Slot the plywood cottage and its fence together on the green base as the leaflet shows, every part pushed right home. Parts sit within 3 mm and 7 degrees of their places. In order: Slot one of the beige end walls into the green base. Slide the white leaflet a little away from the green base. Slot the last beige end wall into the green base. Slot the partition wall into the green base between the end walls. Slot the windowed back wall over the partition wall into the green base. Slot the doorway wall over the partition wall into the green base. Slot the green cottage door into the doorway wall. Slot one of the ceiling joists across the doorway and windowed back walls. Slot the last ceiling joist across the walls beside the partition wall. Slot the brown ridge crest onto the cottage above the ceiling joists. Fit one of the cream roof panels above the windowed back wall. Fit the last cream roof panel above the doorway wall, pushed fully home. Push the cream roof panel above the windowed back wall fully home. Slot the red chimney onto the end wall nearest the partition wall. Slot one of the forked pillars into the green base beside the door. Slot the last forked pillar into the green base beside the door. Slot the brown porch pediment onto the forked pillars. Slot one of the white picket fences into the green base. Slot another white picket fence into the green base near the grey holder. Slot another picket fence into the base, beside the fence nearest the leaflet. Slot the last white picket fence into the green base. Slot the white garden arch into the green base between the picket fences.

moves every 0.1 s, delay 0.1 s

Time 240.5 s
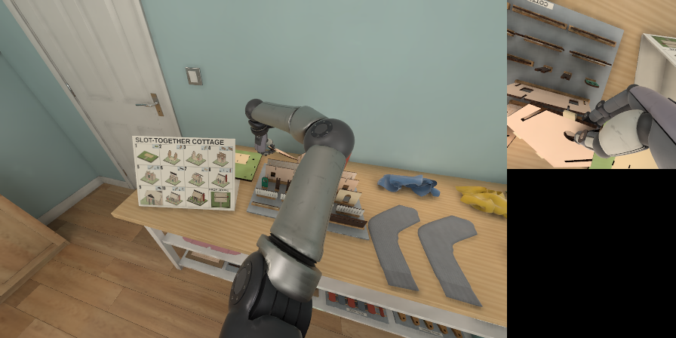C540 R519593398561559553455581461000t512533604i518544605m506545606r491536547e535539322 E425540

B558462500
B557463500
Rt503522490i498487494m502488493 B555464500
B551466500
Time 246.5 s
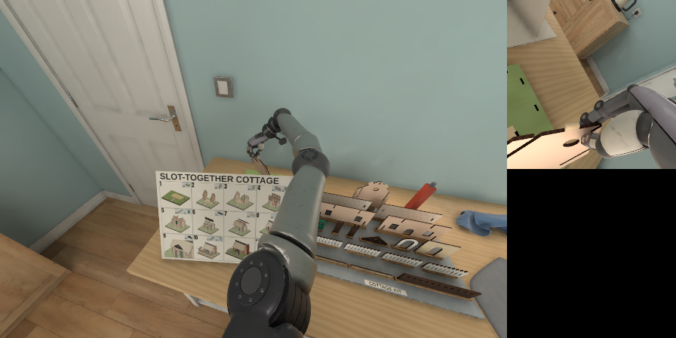C540 R501605402496600502400496496000t504536602i520540604m507547607r491536547e534563332 E425540

R499496501501489503500t513518492
R500497501501492502500e464514512
R501502497499495502500t515518492m497482489e466511510
R501506494497497501500
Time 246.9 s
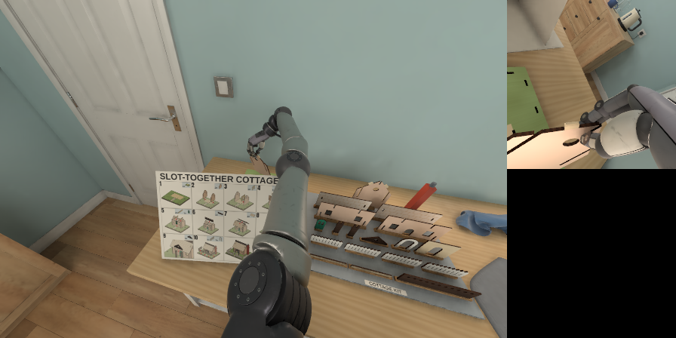C540 R501604404492600502402493483000t505536603i519540604m507547607r491536547e523568336 E425540

R496506494497497501500e483502503
R493506499498497500500t514520491i497491496e491500502
R492504501e495499501
R494502501499498500500
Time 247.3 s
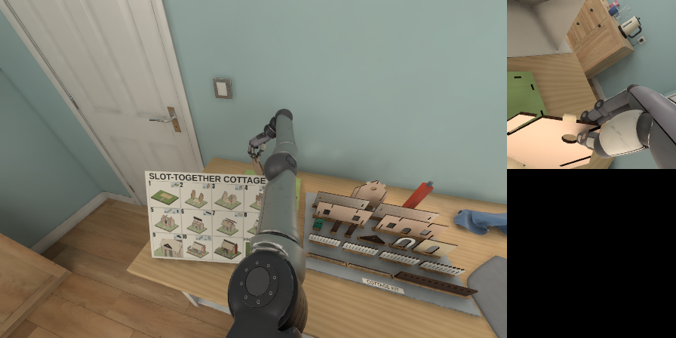C540 R501606403490600500403490480000t510534604i520543605m506546606r491536547e516569340 E425540

R496502501500498500500t507521490i497486494m499487492
Rt501522490i497485493m499492495
Rt497521490m500498499
hold
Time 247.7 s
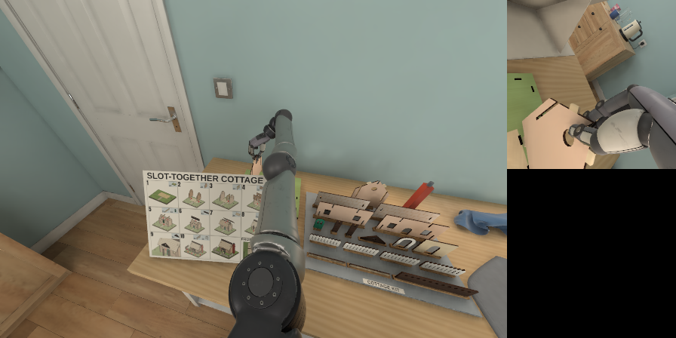C540 R501606403490599500403490478000t522534604i518546606m504536601r491536547e515569340 E425540

Rt494519491m500500501
hold
Rt492517492i502487494
Rt491514494i502488496m500501501
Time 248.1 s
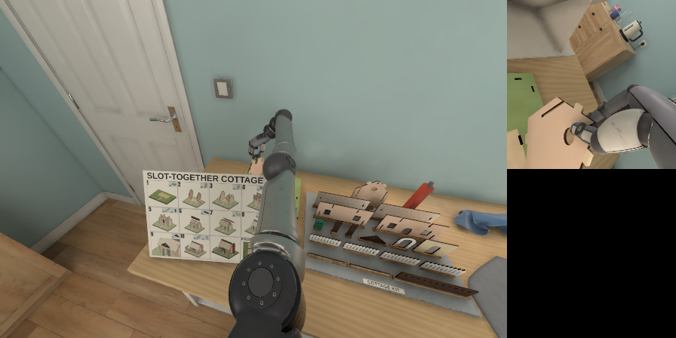C540 R501606403490599500403490478000t521536603i515546606m505536602r491536547e516569340 E425540

Rt489512495i502489496m500502501
Rt488511495i499489496
Rt488511495i499490496
Rt491511495m500495497
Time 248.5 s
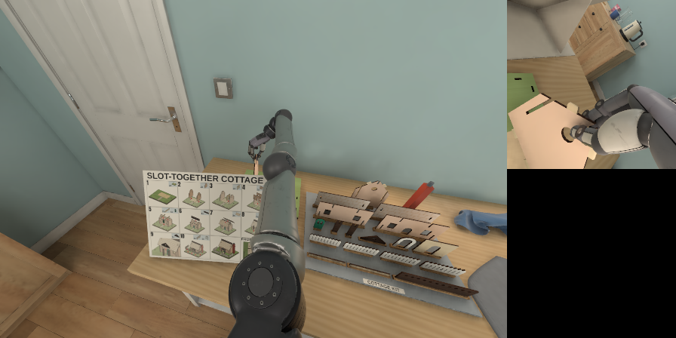C540 R501606403490599500403490478000t518534604i520546606m505543605r491536547e516569340 E425540

Ri498492497
Rt500511496i498495498
Rt502511496m499491495
Rt503511496
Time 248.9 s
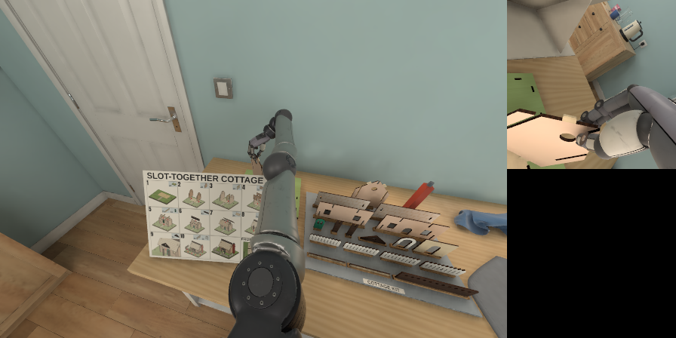C540 R501606403490599500403490478000t509533604i520542605m506546606r491536547e516569340 E425540

Rt503511497
R495501502t503511497m498492496
R495497502e499495500
R496490502t503512496e499488500
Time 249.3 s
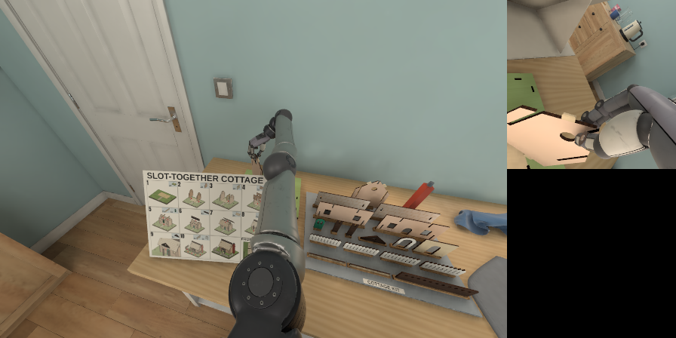C540 R501606403490599500403490478000t510532604i519543605m506545606r491536547e516569340 E425540

R496481502e500480500
R498471500e502475500
R500468497e502474500
R500471496e501474500
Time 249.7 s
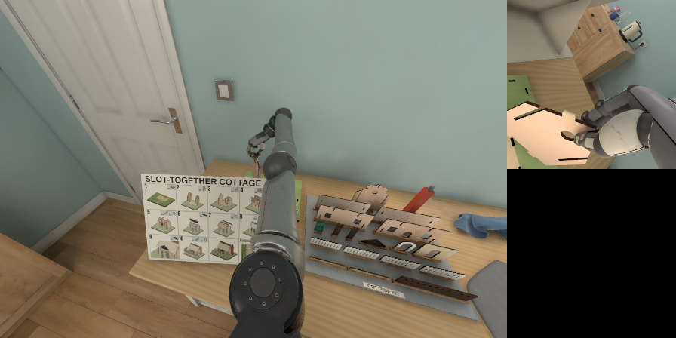C540 R501605402490600499403490478000t511532605i519544605m505545606r491536547e517569337 E425540

R499474497500500500500e499474500
R499475498e499474500
R499474498t504512496e499474500
R499473498e500474500
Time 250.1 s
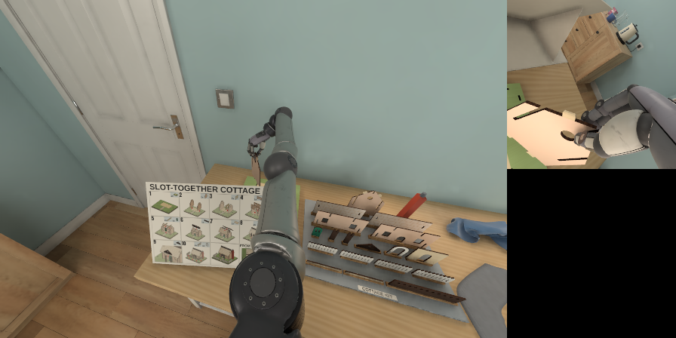C540 R501604402490599499403490478000t511532605i519544605m505545606r491536547e517569338 E425540

R500472497e500473500
R499475498e499474500
R499481498e497475501
hold
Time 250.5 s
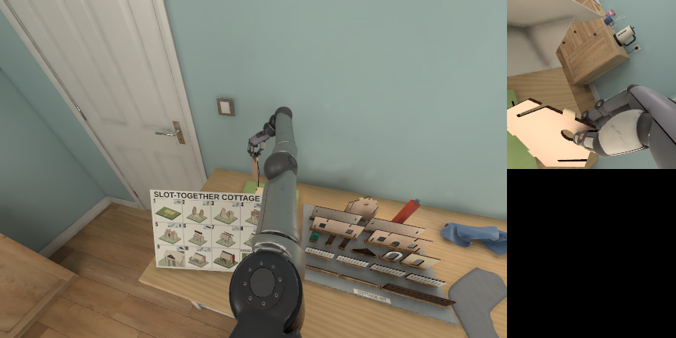C540 R501604402490599499403490478000t512532605i520544605m505544606r491536547e517569338 E425540

hold
hold
hold
hold
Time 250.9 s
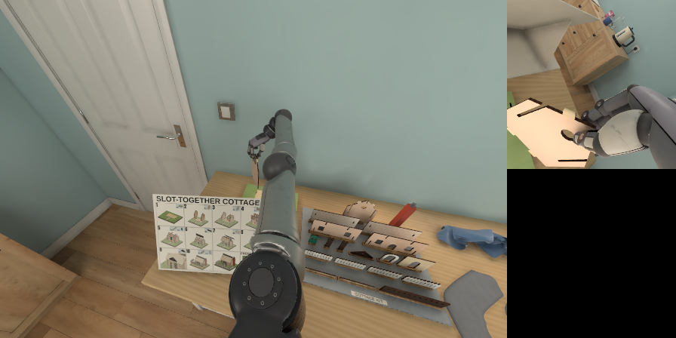C540 R501606402490599499403490478000t512532605i520544605m505544606r491536547e517569338 E425540

hold
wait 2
Re504503499
R499497498501500500500
R500494500503502499500e518500497
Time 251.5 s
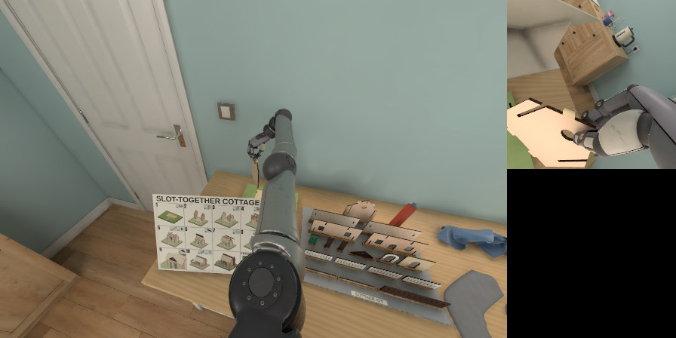C540 R501606402490599499403490478000t512532605i520544605m505544606r491536547e517569338 E425540

R499497498501504500500e530496493
R499500496499508500500e537491489
R498503494497511502500
R500504494498513502500
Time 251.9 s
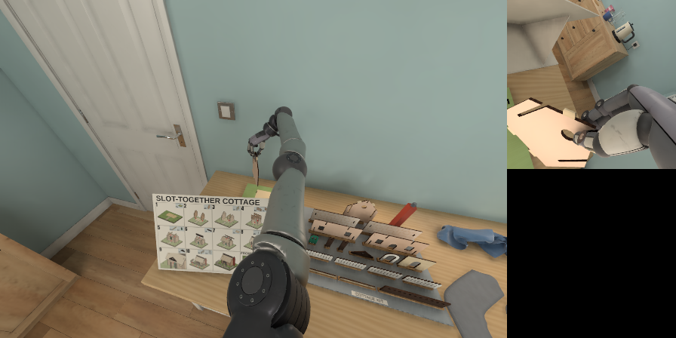C540 R501605403491600502402492481000t512532605i520544605m505544606r491536547e525568336 E425540

R499502496499513501500
R499500497500512500500
R499499498500512500500
R499499498500510500500
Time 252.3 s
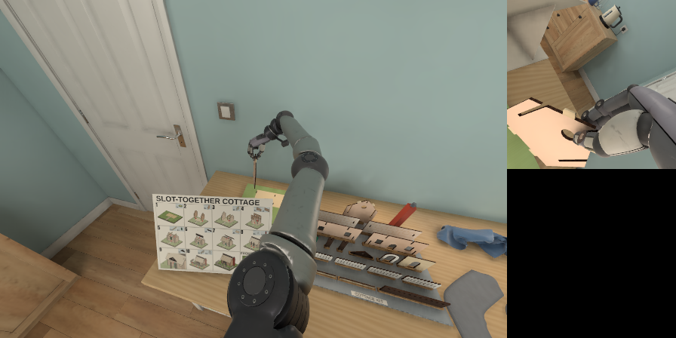C540 R501606402490600501401490496000t512532605i520544605m505544606r491536547e535565331 E425540

R499499499500508501500
R499499499500505501500t504512496
hold
hold
